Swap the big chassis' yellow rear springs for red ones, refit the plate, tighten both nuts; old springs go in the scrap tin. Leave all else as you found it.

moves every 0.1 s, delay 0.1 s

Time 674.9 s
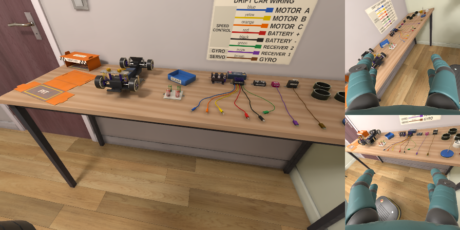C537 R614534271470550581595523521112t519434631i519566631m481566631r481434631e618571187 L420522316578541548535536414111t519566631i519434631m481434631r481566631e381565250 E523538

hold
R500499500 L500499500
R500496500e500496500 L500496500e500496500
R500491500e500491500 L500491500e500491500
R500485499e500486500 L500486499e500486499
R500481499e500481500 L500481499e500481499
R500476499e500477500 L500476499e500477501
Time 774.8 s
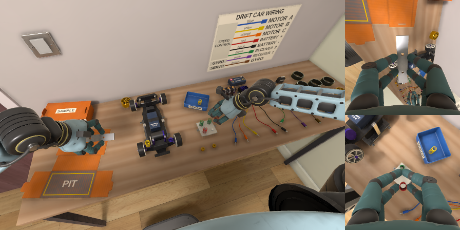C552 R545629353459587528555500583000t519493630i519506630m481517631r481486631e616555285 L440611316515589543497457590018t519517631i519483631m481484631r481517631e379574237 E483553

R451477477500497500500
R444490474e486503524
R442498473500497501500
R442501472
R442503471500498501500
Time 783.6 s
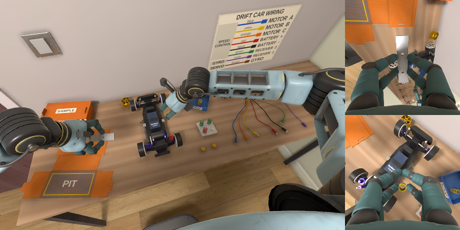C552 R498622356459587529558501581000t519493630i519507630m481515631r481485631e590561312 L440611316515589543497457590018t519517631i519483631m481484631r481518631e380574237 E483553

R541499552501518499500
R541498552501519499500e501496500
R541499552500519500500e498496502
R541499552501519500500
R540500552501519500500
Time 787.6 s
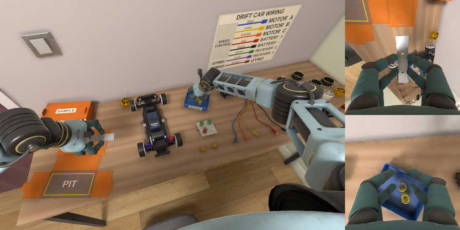C552 R536650402490587549598500520028t519478631i519522631m481522631r481478631e577572315 L440611316515589543497457590018t519517631i519483631m481484631r481517631e380574237 E483553

R501478496500499500500
R501478489500495500500
R501483478500491500500
R502490463500484501500
R502496449500478501500
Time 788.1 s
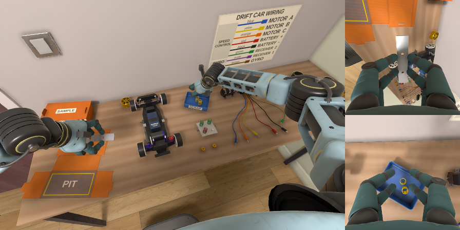C552 R536642398488587548597499526028t519478631i519522631m481522631r481478631e583568313 L440611316516589543497457590018t519517631i519483631m481484631r481517631e380574237 E483553

R503501438499473501500e544489475
R503502432499471500500e542487473
R503503430499470500500
R503503430499470500500
R503502435499472501500
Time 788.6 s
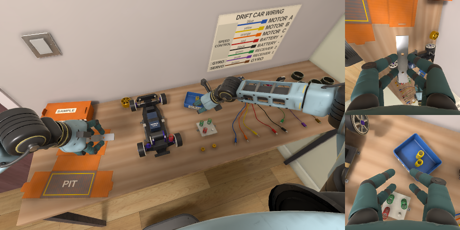C552 R536643372470587540579499561029t519478631i519522631m481522631r481478631e601563303 L440611316515589543497457590018t519517631i519483631m481484631r481517631e380574237 E483553

R503502443499475501500
R502502457499481501500
R501501471499487500500
R500501484499493500500
R500500492
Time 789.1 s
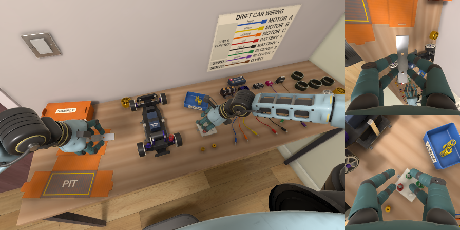C552 R536643353459587529558500581029t519478631i519522631m481522631r481478631e610560293 L440611316515589543497457590018t519517631i519483631m481484631r481517631e380574237 E483553

hold
hold
hold
R500503498
R501508498t500506500i500495500m500495500r500505500
R501513497
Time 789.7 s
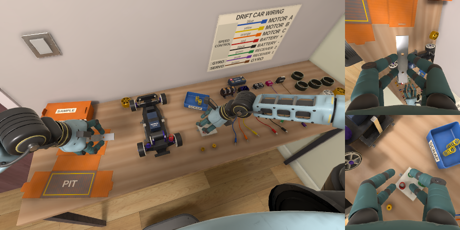C552 R537644351459587528557500582028t519478631i519522631m481522631r481478631e611560292 L440611316515589543497457590018t519517631i519483631m481484631r481517631e380574237 E483553

R501515498t500506500i500495500m500495500r500505500
R500515498t500506500i500495500m500495500r500505500
R500512499t500506500i500495500m500495500r500505500
R500507499t500506500i500495500m500495500r500505500
Rt500506500i500495500m500500499r500500499
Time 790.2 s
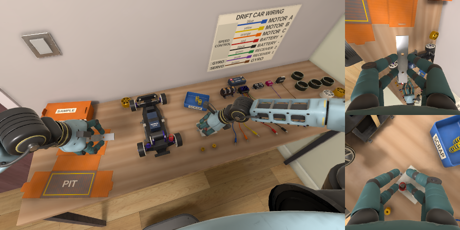C552 R537650351459587528557500582010t519488631i519514631m481515631r481485631e610562294 L440611316515589543497457590018t519517631i519483631m481484631r481517631e380574237 E483553

R501502499t500506500i500495500r500500499
Rt500505500i500495500
Ri500495500
R500500499m500501500r500499500
Rt500504498i500495498m500495499r500505499
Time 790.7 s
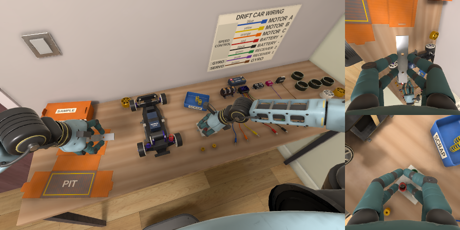C552 R537650351459587528557500582000t519495632i519509632m481516631r481484631e609562294 L440611316515589543497457590018t519517631i519483631m481484631r481517631e380574237 E483553

Rm500495499r500505499
R500496499i500496497
R500490499
R500482499
R500474499500499500500
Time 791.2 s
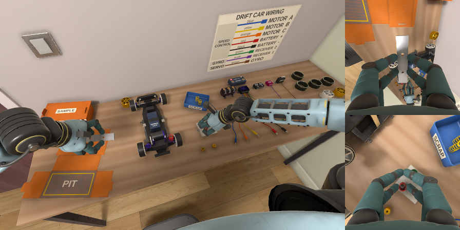C552 R537649351459587528557500582000t519496631i519508631m481516631r481485631e610562293 L440611316515589543497457590018t519517631i519483631m481484631r481517631e380574237 E483553

R499465499500498500500
R499455499500497500500
R496446497500495500500t500502499
R490440495500493500500
R477445489500492500500
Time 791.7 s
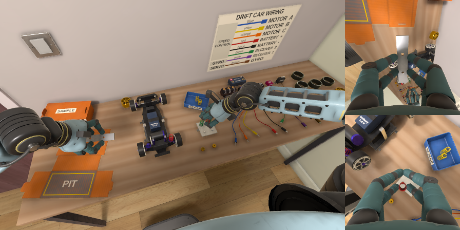C552 R536631351458587527554500584000t519496631i519508631m481516631r481485631e613557289 L440611316515589543497457590018t519517631i519483631m481484631r481517631e380574237 E483553

R461456482500491500500e493494512
R447472476500491500500e484497524
R439485473500492500500e475504532
R436495471500492500500e471507535
R435498470500493501500i500496499e464508537
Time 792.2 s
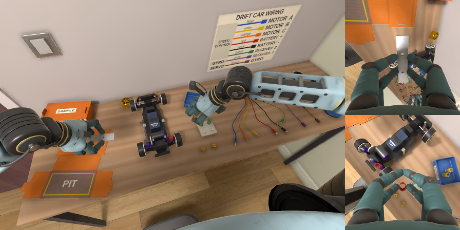C552 R517617343456587522543500590000t519496631i519508631m481516631r481485631e610554295 L440611316515589543497457590018t519517631i519483631m481484631r481517631e380574237 E483553

R435499470500493501500e459509537
R436499470500493501500
R436501470500492501500i500496498
R437502471500492501500
R444508474500493501500
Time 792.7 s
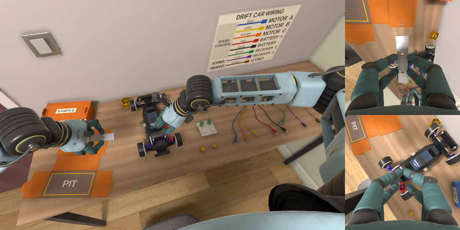C552 R487617330453587516532500595000t519496631i519508631m481516631r481485631e588559313 L440611316515589543497457590018t519517631i519483631m481484631r481517631e380574237 E483553

R456517479500494500500
R472523486500495500500
R487523492t500502499
R497516497500498501500
Ri500497499
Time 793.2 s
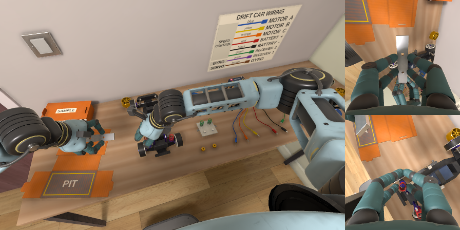C552 R474624324452587512525500597000t519495631i519508631m481515631r481485631e577564317 L440611316515589543497457590018t519517631i519483631m481484631r481517631e380574237 E483553

hold
R501501499
hold
hold
R501502499
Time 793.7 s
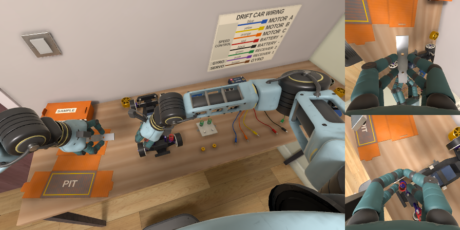C552 R474626324452587512525500597000t519496631i519509631m481515631r481485631e577565317 L440611316515589543497457590018t519517631i519483631m481484631r481517631e380574237 E483553

R501505500
R501508500
R501509500
R501510499
R501510499
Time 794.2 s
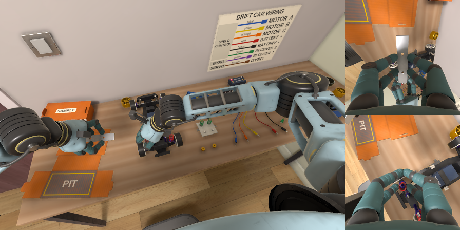C552 R474629325452587512525500597000t519496631i519509631m481515631r481485631e576566317 L440611316515589543497457590018t519517631i519483631m481484631r481517631e380574237 E483553

R500510499
R500508499
R501505499
hold
hold
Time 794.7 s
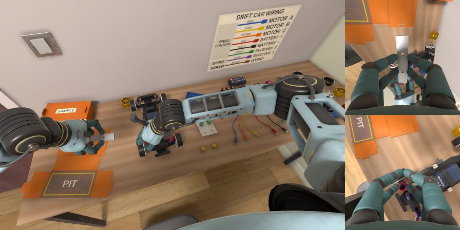C552 R474632325452587512525500597000t519496631i519509631m481515631r481485631e576568316 L440611316515589543497457590018t519517631i519483631m481484631r481517631e380574237 E483553

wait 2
Rt500501499
Rt500497499i500501499m500499499r500501499
Rt500488500i500509500m500503500r500497500
R500499500t500483500i500514500m500506500r500493500
R500495500t500485501i500513501m500507501r500493501
R501488499r500495500
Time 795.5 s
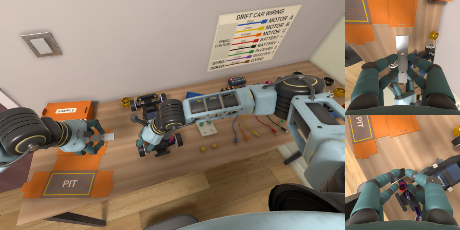C552 R474632325452587512525500597015t519485631i519515631m481518631r481482631e576568316 L440611316515589543497457590018t519517631i519483631m481484631r481517631e380574237 E483553

R502481499t500497500m500502500e500487503
R505477499500501499500t500501500i500499500m500499500r500501500e502485503
R514479499499503497500t500505499i500493498m500493498r500507498
R527484499497506495500t500503500i500497500m500498500r500502500
R543489499496510492500t500504499i500494499m500494499r500505499
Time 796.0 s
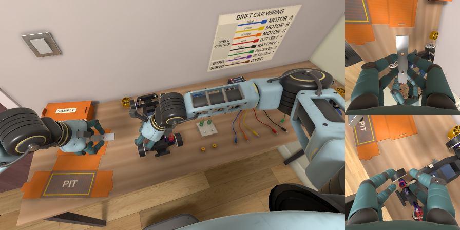C552 R476625325453587513526500597026t519479631i519521631m481520631r481480631e577564317 L440611316516589543497457590018t519517631i519483631m481484631r481517631e380574237 E483553

R556493499494513490500t500500501i500501501m500501501r500499501 L502499499
R564495499493515488500 L506500500499499500500
R567496499493516487500r500498501 L511502501497498501500
R568497500493516486500 L522505505494496501500
R568497500493516486500i500501500m500501500r500499500 L532507508492495502500
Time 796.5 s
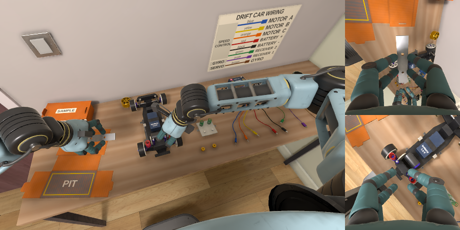C552 R498622324467594513543503590023t519480632i519519631m481519631r481481631e592559311 L441611316515590542496458591018t519517631i519483631m481484631r481517631e381575239 E483553

R568498501492516486500 L544510511489494502500
R568501500492517486500 L552511513487492503500
R563514500490519485500 L558513513485491503500
R555528500489521484500t500500499 L560514514484491504500
R538546500487521485500e494507505 L560514514484491503500
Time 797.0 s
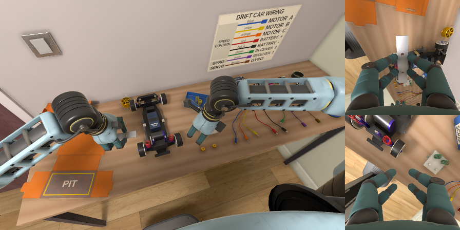C552 R527622324488599507564502576024t519480632i519520631m481520631r481480631e606555299 L459616320508596527488474596018t519517631i519483631m481484631r481517631e396583260 E483553

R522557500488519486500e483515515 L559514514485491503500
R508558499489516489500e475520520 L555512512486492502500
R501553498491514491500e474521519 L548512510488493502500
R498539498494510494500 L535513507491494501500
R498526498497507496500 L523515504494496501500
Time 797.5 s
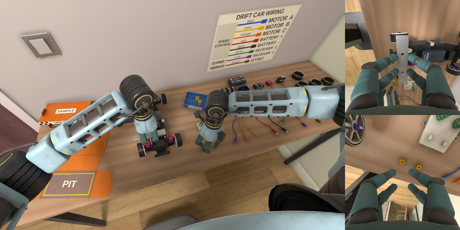C552 R537645323506599489583501556024t519480631i519520631m481520631r481480631e600561303 L483622325501600505477495597018t519517631i519483631m481484631r481517631e422583277 E483553

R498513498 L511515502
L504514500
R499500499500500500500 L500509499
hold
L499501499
